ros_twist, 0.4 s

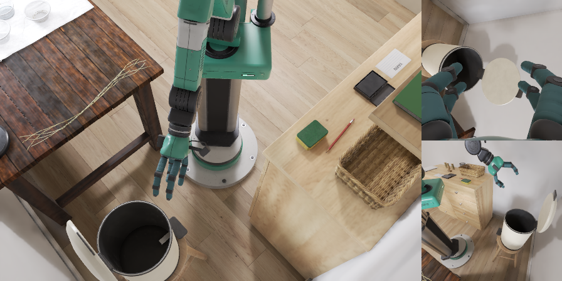R 606 -120 1073, 74 -17 -65, 63 -17 76, 92, tips 18 -54 147, 18 54 147, -18 53 147, -18 -53 147. Camera 955 10 2080, -44 -2 -90, -4 100 0

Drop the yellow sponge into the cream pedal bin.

twist: {linear: {x: -0.122, y: 0.200, z: -0.023}, angular: {x: 0.08, y: 0.38, z: 0.33}}
gripper: {position: 0.092}
thumb: {thumb_x: 0.000, thumb_y: 0.000, thumb_z: 0.000}
index: {index_x: 0.000, index_y: 0.000, index_z: 0.000}
middle: {middle_x: 0.000, middle_y: 0.000, middle_z: 0.000}
ring: {ring_x: 0.000, ring_y: 0.000, ring_z: 0.000}
